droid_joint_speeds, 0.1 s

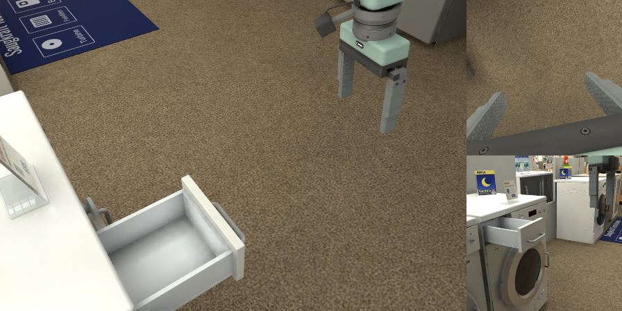R joints -51 34 30 4 -4 -35 90, 770 76 930, 12 8 -99, -98 19 -10, 110. Torso joints 390. Camera 1104 -433 1384, -58 39 -72, 56 83 0

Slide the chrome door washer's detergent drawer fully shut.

[-0.25, -0.05, 0.21, 0.01, 0.13, 0.11, -0.25, 0.36, 0.000]
